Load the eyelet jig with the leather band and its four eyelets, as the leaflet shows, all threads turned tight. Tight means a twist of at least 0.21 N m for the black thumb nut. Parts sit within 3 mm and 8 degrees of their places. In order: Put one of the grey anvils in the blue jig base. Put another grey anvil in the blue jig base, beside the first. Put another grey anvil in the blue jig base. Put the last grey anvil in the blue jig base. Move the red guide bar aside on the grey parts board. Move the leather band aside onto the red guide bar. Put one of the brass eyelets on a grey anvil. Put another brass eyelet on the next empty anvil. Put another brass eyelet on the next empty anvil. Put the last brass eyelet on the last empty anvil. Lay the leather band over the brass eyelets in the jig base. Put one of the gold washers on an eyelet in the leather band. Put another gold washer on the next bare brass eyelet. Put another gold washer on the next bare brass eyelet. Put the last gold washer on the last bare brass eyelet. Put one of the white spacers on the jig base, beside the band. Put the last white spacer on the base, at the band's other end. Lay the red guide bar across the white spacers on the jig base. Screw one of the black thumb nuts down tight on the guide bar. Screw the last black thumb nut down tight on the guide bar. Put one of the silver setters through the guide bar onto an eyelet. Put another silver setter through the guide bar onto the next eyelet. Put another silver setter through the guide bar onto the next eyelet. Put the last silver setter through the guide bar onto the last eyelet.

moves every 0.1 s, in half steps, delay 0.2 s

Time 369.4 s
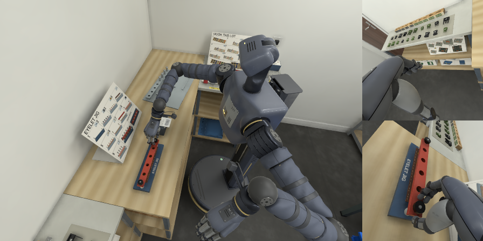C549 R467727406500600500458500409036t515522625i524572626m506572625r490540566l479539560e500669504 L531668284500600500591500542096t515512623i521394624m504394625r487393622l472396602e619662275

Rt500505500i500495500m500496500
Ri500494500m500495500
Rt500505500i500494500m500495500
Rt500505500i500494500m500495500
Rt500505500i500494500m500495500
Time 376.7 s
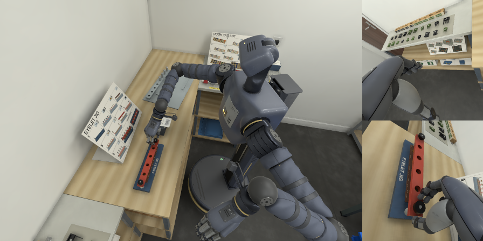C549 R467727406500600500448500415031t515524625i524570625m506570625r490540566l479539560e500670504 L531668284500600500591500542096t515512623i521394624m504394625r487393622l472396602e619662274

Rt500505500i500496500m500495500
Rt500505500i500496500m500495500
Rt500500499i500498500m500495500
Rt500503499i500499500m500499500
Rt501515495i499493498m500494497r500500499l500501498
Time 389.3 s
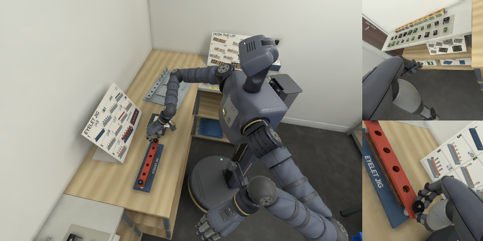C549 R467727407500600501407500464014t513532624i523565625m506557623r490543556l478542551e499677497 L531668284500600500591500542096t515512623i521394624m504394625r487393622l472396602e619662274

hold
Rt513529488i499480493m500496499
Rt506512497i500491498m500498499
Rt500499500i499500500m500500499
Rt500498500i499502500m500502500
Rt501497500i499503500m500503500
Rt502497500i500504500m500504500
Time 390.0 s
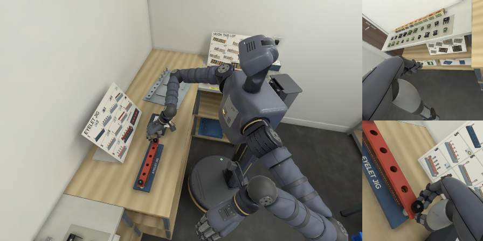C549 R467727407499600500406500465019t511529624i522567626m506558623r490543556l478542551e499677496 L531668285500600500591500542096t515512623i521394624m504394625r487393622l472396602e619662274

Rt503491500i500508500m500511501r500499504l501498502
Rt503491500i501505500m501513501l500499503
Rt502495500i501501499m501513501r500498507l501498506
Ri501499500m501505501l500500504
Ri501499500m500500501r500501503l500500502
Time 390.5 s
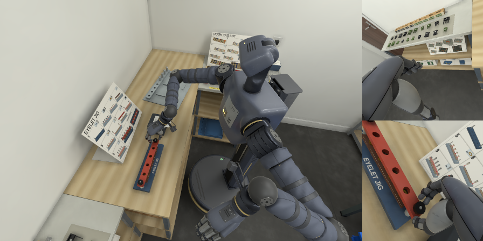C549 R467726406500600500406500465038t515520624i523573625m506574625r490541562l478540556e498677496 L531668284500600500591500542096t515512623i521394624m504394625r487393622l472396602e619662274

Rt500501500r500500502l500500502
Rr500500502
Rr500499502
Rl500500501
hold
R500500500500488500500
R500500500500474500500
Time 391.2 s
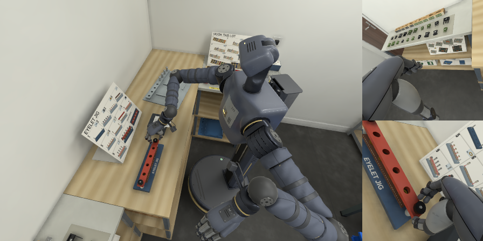C549 R467726406500600500406500465037t515521624i523572626m506573625r490541565l478540559e498677496 L531668284500600500591500542096t515512623i521394624m504394625r487393622l472396602e619662274

R499500502500466500500l501499501
R500500500498466499500e504478522
R500498500498466499500
R500498500500466500500
R500500500500466500500
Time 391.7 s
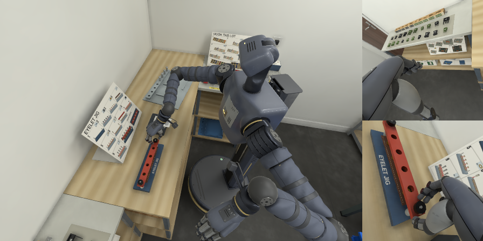C549 R467727406500600500420500440037t515521624i523572626m506573625r490540566l479539560e500673501 L531668284500600500591500542096t515512623i521394624m504394625r487393622l472396602e619662275

R500500500500464500500
R500500500500464500500
R497500501498466499500
R500500500498466499500
R500500500500466500500
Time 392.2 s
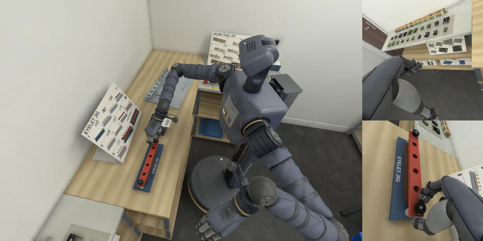C549 R467727406500600500444500417037t515521624i523572626m506573625r490540566l479539560e500669503 L531668284500600500591500542096t515512623i521394624m504394625r487393622l472396602e619662274

R500500500500466500500
R500500500500466500500
R498498499499476502500e496488499
hold
R500500500
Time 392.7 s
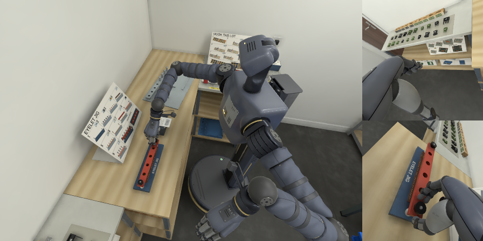C549 R467726405500600500471500404037t515521624i523572626m506573625r490540566l479539560e499666503 L531668284500600500591500542096t515512623i521394624m504394625r487393622l472396602e619662274

hold
Rt500501501i500497500m500497500
R501500503t500510501i500489500m500489500
Rt500511500
R502500501t500508498i500495499m500496499l500500499
Rt502517494i499491497m500492496r500500498l500500498
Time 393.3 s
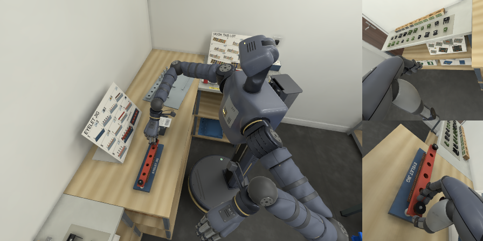C549 R467727406499600500470500404023t515527625i524566626m506565626r490540566l479539560e499666504 L531668284500600500591500542096t515512623i521394624m504394625r487393622l472396602e619662274

Rt503529488i498485494m499487493r500500497l501500497
Rt504532487i497483494m499484493
Rt504532487i497482494m499484493r500500497l501501497
R503498499501512498500r500500497
R502498501501528498500t505530488m500486494l500500498
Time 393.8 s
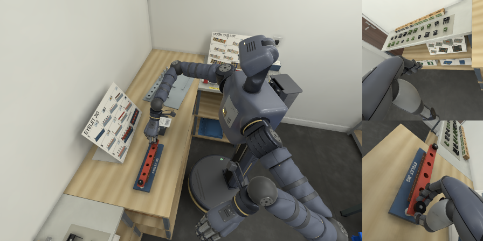C549 R467727406500600500469500405019t514530624i524565625m505563624r490540562l479539556e499666504 L531668284500600500591500542096t515512623i521394624m504394625r487393622l472396602e619662274

R502498501500536500500r500500497l500500498
R502498501500538500500t507530487l500500498
R502498501500538500500t508529488i497484494m500487494r500501497l500501498
R502500501500538500500t508527489l500501498
R499498502500526500500
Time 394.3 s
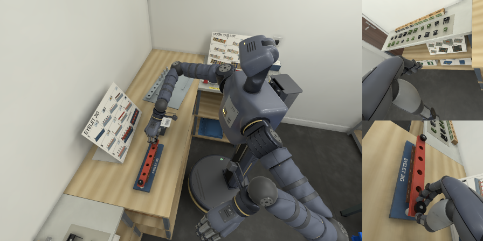C549 R467727406500600500443500418018t512531623i524564625m505564625r490540558l479540553e500668504 L531668284500600500591500542096t515512623i521394624m504394625r487393622l472396602e619662274

Rt509526490i497486495r500501499l500501499
Rt510526490
Rl500501499
R499498502502502501500t511525490m500486494r499501499
R499500502502514501500
R498500503500528500500
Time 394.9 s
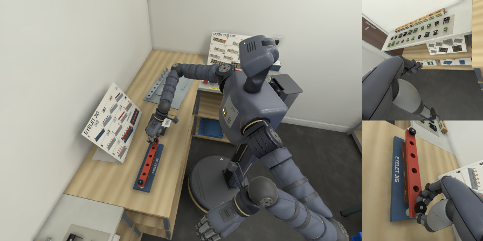C549 R468727406500600500434500425018t511531623i524563625m505565625r490542557l478542551e500670503 L531668284500600500591500542096t515512623i521394624m504394625r487393622l472396602e619662274

R498498503500524500500
Rt512526490
R498500503500504500500
hold
hold
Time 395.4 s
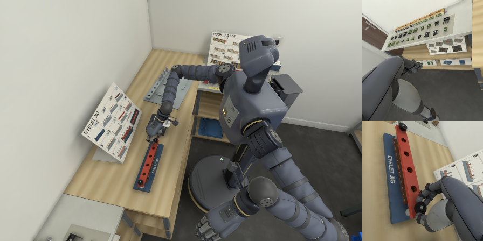C549 R468727405500600500425500434019t511531623i524563625m505565625r490542556l478542551e500672502 L531668284500600500591500542096t515512623i521394624m504394625r487393622l472396602e619662274

R498498503500514500500e496498495
R498498503500528500500t514526490i497485495m500485494r500501500
R498498503502526501500
hold
R504500498t512525490i496483494m500492496
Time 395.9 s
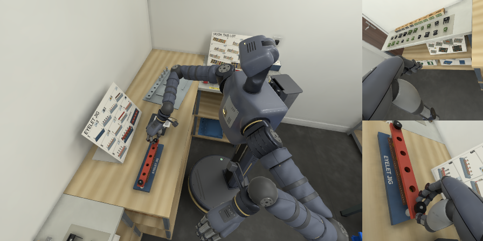C549 R467727406500600500417500444018t513530624i525564625m506562624r490543556l478542551e499673500 L531668284500600500591500542096t515512623i521394624m504394625r487393622l472396602e619662274

Rt512524491i496484494m500493497
R504500498500502500500t512523491
R504500498500514500500i497485494
R504500498500526500500i497484494
R504500498500522500500
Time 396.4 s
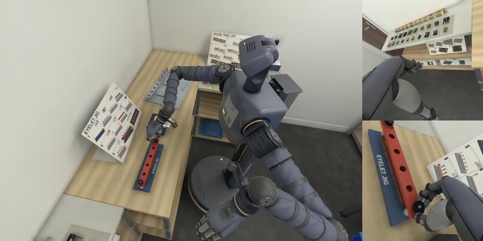C549 R467727406499600500414499449018t513530624i524565625m506562624r490543556l478542551e499674500 L531668284500600500591500542096t515512623i521394624m504394625r487393622l472396602e619662274

Rt513526490i496482494m499491496
R504500498499504497500
hold
Rt514526490m500496499
R506498492500500500500t513524491m501498500
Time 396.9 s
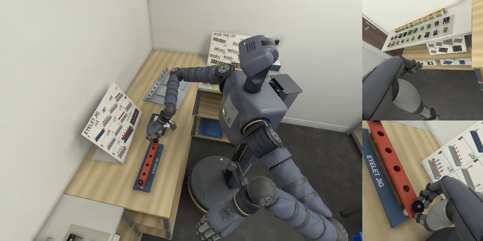C549 R467727407500600500409500458015t514531624i522566625m505558622r490543556l478542551e499675498 L531668285500600500591500542096t515512623i521394624m504394625r487393622l472396602e619662274

R507498490500512500500
R507500490500526500500t512522492i499482494m500499500
R507500490500522500500t512521492i499483494
Rt513520493m500499500
Rt512518494i497485495m500500499
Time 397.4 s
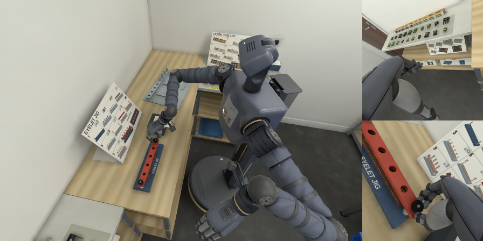C549 R467727407499600500404499471016t513532623i524566626m506558623r490543556l478542551e498677495 L531668285500600500591500542096t515512623i521394624m504394625r487393622l472396602e619662274

R506500492498500499500i497484495
Rt512518494m500500499
Rt511516495i498486496m500499500
Rt505507498i499494498
Rt500499500i500501500m500501500
Rt500498500i500502500m500502500
Rt501497500i500503500m500503500
Rt501496500i500504500m500504500
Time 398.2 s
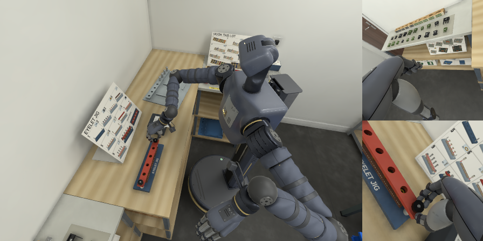C549 R467727407500600500404499472020t512529624i523568626m505561623r490543556l478542551e498677495 L531668284500600500591500542096t515512623i521394624m504394625r487393622l472396602e619662274

Rt502492500i500506500m500509501r500498503l500499503
Rt502494501i500503500m501511502r500499503
Rm501510502r500498507l501498506
Ri501499500m501503501l500499504
Rr500500504l500500503
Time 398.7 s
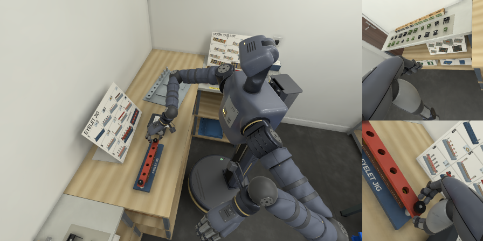C549 R468727406500600500404500471037t515522624i523573626m506574626r490541561l478540555e498677495 L531668284500600500591500542096t515512623i521394624m504394625r487393622l472396602e619662274

Rr500500502l500500502
Rr500500502
hold
R500498500l501500501
R500496500r500499501
R500494500
R501482503l500499501
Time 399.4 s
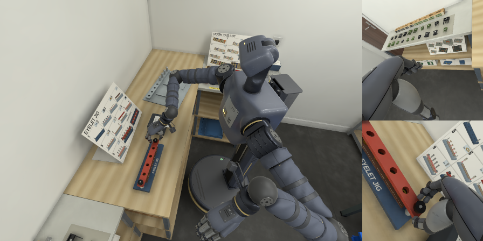C549 R468726406500600500404500471036t515522625i524572626m507573626r490541565l478540558e498677495 L531668284500600500591500542096t515512623i521394624m504394625r487393622l472396602e619662274

R499468509e494476508
R499466531
R498474557
R499482581501504498500
R497488597501508498500
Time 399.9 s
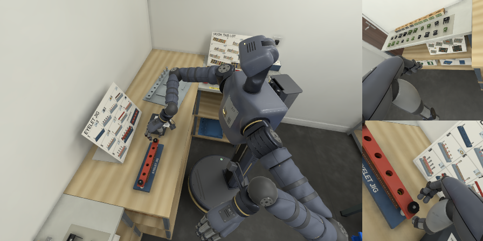C549 R467720410500600500404500471036t515522625i524572626m507573626r490540566l478539560e499672501 L531668284500600500591500542096t515512623i521394624m504394625r487393622l472396602e619662274

R496494606500510500500
R498498610500512500500e570468583
R497498611500514500500e573460578
R497500611500514500500
R497500611500514500500
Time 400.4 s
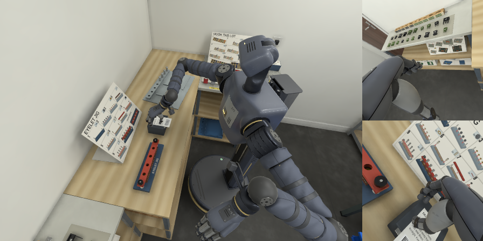C549 R467718437500600500402500480036t515522625i524572626m507573626r490540566l478539560e516664523 L531668284500600500591500542096t515512623i521394624m504394625r487393622l472396602e619662274

R496500610500514500500
R495500612500514500500
R496500613500514500500
R497500611501514498500
R497498611501514498500
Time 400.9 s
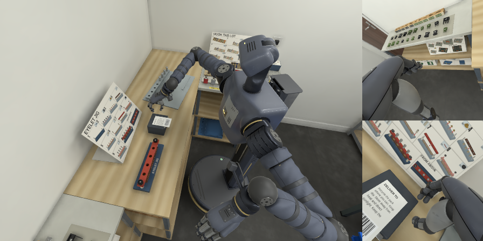C549 R465718467500600500400500492036t515522625i524572626m507573626r490540566l478539560e537655537 L531668284500600500591500542096t515512623i521394624m504394625r487393622l472396602e619662274

R496500610500514500500
R496500610500514500500
R496500613500514500500
R496500613502514501500
R497500611502514501500
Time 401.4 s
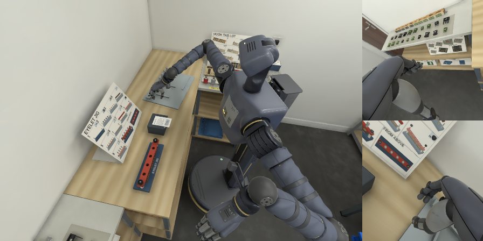C549 R464718500500600499400500507036t515522625i524572626m507573626r490540566l478539560e554646541 L531668284500600500591500542096t515512623i521394624m504394625r487393622l472396602e619662274

R496500610500514500500e531490504
R496500610500514500500
R496498610500514500500
R497500611500514500500
R497500611502514501500
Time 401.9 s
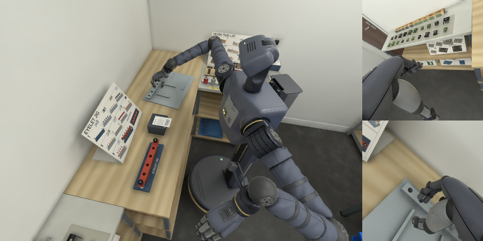C549 R463718530500600500402501519036t515522625i524572626m507573626r490540566l478539560e561642542 L531668284500600500591500542096t515512623i521394624m504394625r487393622l472396602e619662274

R497500609502514501500
R497500601500512500500
R496502589500508500500
R496502577
R499502562502502501500
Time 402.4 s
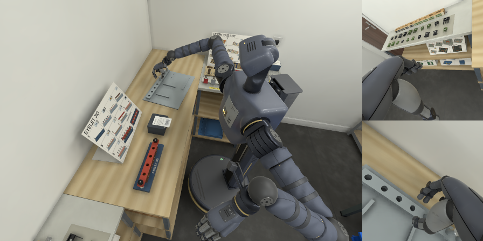C549 R462718558500600499405500530036t515522625i524572626m507573626r490540566l478539560e560642542 L531668284500600500591500542096t515512623i521394624m504394625r487393622l472396602e619662274

R499504548502502501500
R498504528
hold
hold
hold
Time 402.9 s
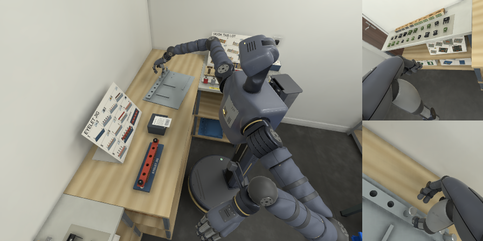C549 R462719569500600500405500531036t515522625i524572626m507573626r490540566l478539560e557644542 L531668284500600500591500542096t515512623i521394624m504394625r487393622l472396602e619662274

R502516501
R502532501
R502542501
R500542500
R500534500
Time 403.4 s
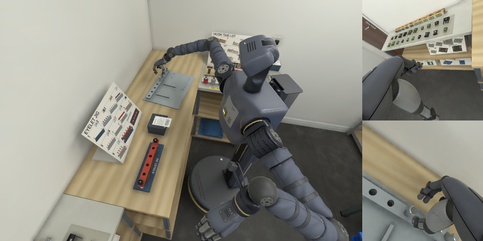C549 R462723569500600500405500531036t515522625i524572626m507573626r490540566l478539560e556645541 L531668284500600500591500542096t515512623i521394624m504394625r487393622l472396602e619662274

R500524500
R502512501
hold
hold
hold
